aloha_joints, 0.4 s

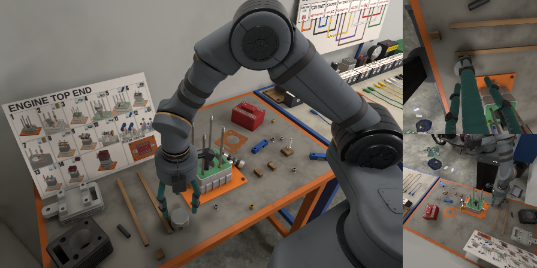R joints 30 -81 45 106 -9 34 -87, 431 211 64, 0 0 -100, 78 63 0, 76. Torso joints 789. Base. Camera 35 383 684, 65 -39 -65, -50 -86 2
[0.522, -1.412, 0.786, 1.843, -0.152, 0.595, -1.514, 0.59, 0.789, 0.000, 0.000, 0.000]

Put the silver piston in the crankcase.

[0.523, -1.411, 0.850, 1.829, -0.136, 0.537, -1.499, 0.59, 0.789, 0.000, 0.000, 0.000]
